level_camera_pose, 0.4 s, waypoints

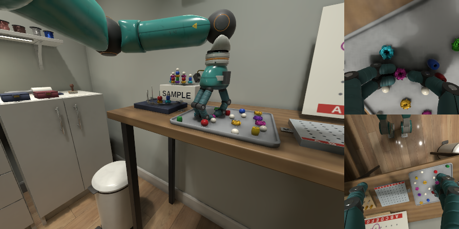R 169 -123 132, 0 100 0, -70 0 71, 126, tips 0 -75 146, 12 74 147, -12 74 147. L 118 118 363, 1 100 1, 87 -1 49, 20, tips 0 19 129, 12 -18 130, -12 -18 130. Base. Camera 923, 0 28 96, 100 0 0
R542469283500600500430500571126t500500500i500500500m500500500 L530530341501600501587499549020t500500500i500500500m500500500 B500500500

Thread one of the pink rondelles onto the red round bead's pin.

L530530341501600501587499549015t500498500i500503500m500503500
